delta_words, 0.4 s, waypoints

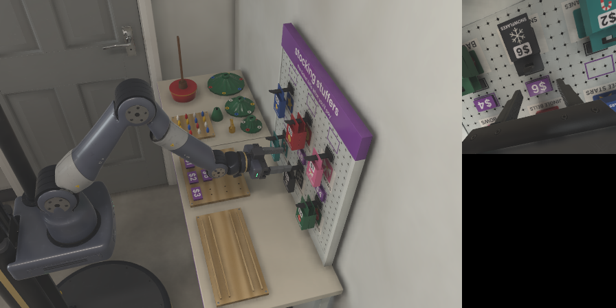R 162 959 934, 96 16 24, -24 -3 97, 69. Base. Camera 1177, 0 71 71, 100 0 0

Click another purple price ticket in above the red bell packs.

R left 95 down 45 away 10 tipnear 3 ccw 2 tipleft 25 B500500500
